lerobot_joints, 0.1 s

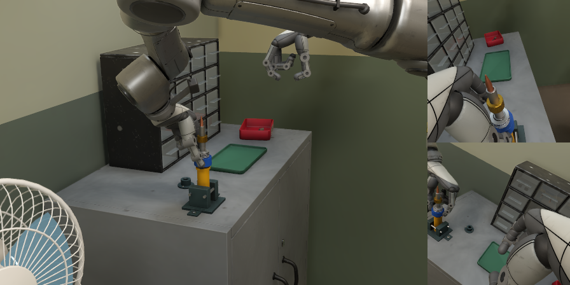R joints 69 66 -49 125 -104 69 -121, 492 -94 1139, -9 22 -97, 93 37 0, 16, tips 16 28 122, 18 74 124, 7 47 80, -11 43 71. L joints 92 68 -104 110 137 -32 -25, 553 172 1008, -34 -19 -92, -50 87 1, 17, tips 15 -27 134, 16 -75 135, 7 -47 76, -11 -44 68. Torso joints 779. Base. Camera -66 1000 1364, 55 -78 -30, -82 -57 -2
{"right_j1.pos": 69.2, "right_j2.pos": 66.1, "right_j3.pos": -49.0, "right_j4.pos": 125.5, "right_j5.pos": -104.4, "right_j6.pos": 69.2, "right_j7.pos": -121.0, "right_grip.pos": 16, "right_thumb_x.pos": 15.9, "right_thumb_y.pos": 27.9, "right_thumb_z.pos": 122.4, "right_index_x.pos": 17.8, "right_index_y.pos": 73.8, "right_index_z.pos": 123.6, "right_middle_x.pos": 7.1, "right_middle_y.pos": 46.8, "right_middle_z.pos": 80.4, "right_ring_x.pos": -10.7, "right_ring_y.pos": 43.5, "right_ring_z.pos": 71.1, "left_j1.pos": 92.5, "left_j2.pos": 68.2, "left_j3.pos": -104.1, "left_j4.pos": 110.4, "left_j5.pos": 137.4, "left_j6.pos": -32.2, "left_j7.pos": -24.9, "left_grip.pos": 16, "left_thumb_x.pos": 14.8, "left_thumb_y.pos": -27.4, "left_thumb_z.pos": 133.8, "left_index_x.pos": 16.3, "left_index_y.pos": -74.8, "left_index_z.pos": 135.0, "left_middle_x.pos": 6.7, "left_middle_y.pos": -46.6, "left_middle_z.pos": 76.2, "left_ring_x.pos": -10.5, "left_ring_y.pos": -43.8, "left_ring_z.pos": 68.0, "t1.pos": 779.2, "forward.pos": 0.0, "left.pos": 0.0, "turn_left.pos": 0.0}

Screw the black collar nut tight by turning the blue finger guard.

{"right_j1.pos": 69.3, "right_j2.pos": 66.2, "right_j3.pos": -48.9, "right_j4.pos": 125.3, "right_j5.pos": -104.1, "right_j6.pos": 69.2, "right_j7.pos": -121.3, "right_grip.pos": 16, "right_thumb_x.pos": 15.7, "right_thumb_y.pos": 27.9, "right_thumb_z.pos": 122.3, "right_index_x.pos": 17.4, "right_index_y.pos": 73.0, "right_index_z.pos": 123.6, "right_middle_x.pos": 7.1, "right_middle_y.pos": 46.8, "right_middle_z.pos": 79.7, "right_ring_x.pos": -10.7, "right_ring_y.pos": 43.5, "right_ring_z.pos": 71.2, "left_j1.pos": 86.0, "left_j2.pos": 61.2, "left_j3.pos": -92.7, "left_j4.pos": 97.6, "left_j5.pos": 142.0, "left_j6.pos": -56.5, "left_j7.pos": -46.5, "left_grip.pos": 2, "left_thumb_x.pos": 16.8, "left_thumb_y.pos": -49.4, "left_thumb_z.pos": 127.8, "left_index_x.pos": 19.1, "left_index_y.pos": -53.7, "left_index_z.pos": 128.5, "left_middle_x.pos": 6.7, "left_middle_y.pos": -46.6, "left_middle_z.pos": 73.2, "left_ring_x.pos": -10.5, "left_ring_y.pos": -43.8, "left_ring_z.pos": 65.7, "t1.pos": 777.7, "forward.pos": 0.0, "left.pos": 0.0, "turn_left.pos": 0.0}
